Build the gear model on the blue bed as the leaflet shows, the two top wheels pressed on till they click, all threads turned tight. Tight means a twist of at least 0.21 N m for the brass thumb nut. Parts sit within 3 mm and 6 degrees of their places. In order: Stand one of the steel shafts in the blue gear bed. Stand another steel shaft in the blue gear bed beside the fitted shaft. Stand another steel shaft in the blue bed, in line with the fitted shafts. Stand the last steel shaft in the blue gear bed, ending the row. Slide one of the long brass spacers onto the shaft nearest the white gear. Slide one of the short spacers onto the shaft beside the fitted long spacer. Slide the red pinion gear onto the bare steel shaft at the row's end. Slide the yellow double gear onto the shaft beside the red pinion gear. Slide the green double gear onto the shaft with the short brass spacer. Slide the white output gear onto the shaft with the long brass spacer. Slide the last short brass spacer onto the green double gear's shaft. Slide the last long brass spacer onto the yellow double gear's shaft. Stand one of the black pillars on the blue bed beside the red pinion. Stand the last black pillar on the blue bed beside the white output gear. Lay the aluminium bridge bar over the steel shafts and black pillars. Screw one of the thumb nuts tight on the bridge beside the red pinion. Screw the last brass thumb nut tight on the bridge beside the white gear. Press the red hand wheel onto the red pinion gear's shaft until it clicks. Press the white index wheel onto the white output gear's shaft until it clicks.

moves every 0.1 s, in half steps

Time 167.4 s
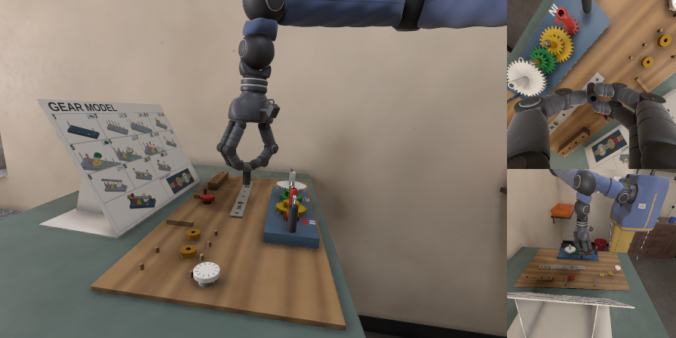C514 R501536398499600499415498447007t500483658i515513660m485512659e602429433

R537482542503522498500e542540514
R532484538502518499500e537518508
R528486532502516499500e528496502
R527488527502516499500e523488498
R526488526502514499500e526486499
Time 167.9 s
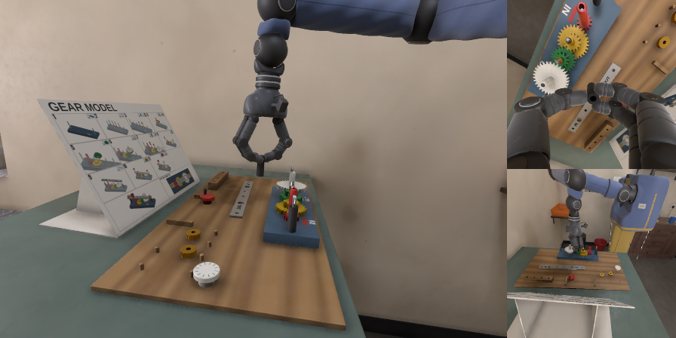C514 R509533408499600500407499462007t500483658i515513660m485512659e613434435

R525488529502514499500e526486499
R525486529502514499500e525480497
R529486531502516499500e530464493
R536486536502518499500e534440486
R538482539500518500500e537422479
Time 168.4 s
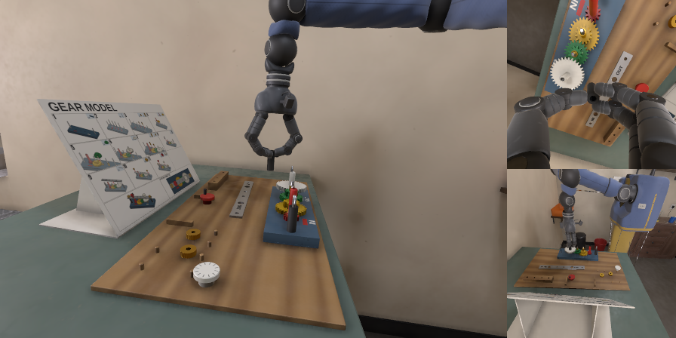C514 R516530416500600500403500476007t500483658i515513660m485512659e621424433

R537482542500518500500e533416474
R546480553500520500500e537412469
R558478567500524500500e548428471
R559476566500528500500
R551484554500530500500
